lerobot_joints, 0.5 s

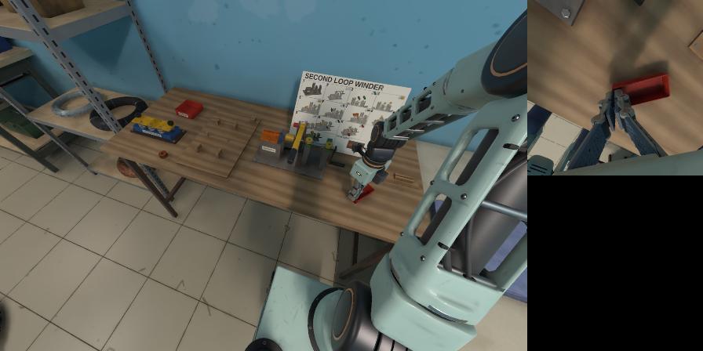R joints 8 31 8 116 -13 35 -42, 454 -29 25, -3 -6 -100, 78 -63 1, 2. Torso joints 344. Base. Camera -10 160 641, 56 21 -80, 34 -94 0
{"j1.pos": 8.4, "j2.pos": 31.1, "j3.pos": 8.0, "j4.pos": 116.3, "j5.pos": -13.0, "j6.pos": 35.3, "j7.pos": -41.7, "grip.pos": 1, "t1.pos": 343.6, "forward.pos": 0.0, "left.pos": 0.0, "turn_left.pos": 0.0}

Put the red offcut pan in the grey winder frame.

{"j1.pos": 8.1, "j2.pos": 27.8, "j3.pos": 9.2, "j4.pos": 116.9, "j5.pos": -12.4, "j6.pos": 38.0, "j7.pos": -42.3, "grip.pos": 0, "t1.pos": 343.6, "forward.pos": 0.1, "left.pos": 0.0, "turn_left.pos": 0.0}
